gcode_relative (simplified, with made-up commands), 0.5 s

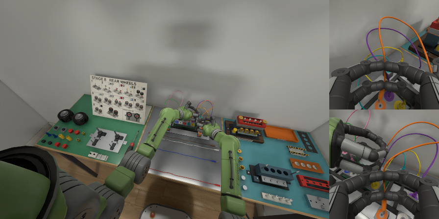R 632 -109 969, 77 43 -47, 48 -87 0, 0, tips 18 -5 132, 18 6 132, -18 7 131, -18 -6 131. L 700 -70 972, 61 -64 -46, -72 -69 0, 0, tips 18 5 132, 18 -6 133, -18 -6 133, -18 7 132. Base. Camera 112 15 1631, 65 14 -75, 21 -98 0

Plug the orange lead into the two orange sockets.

T1 G91 G1 X-0.7 Y0.4 Z-4.4
T1 M100 (thumb) 0.0 -2.9 2.9
T1 M100 (index) 0.0 4.9 3.9
T1 M100 (middle) 0.0 5.9 3.9
T1 M100 (ring) 0.0 -5.9 3.9
T2 G91 G1 X0.3 Y-1.2 Z-3.7
T2 M100 (thumb) 0.0 5.0 4.9
T2 M100 (index) 0.0 -8.9 6.9
T2 M100 (middle) 0.0 -7.8 6.8
T2 M100 (ring) 0.0 7.9 6.8
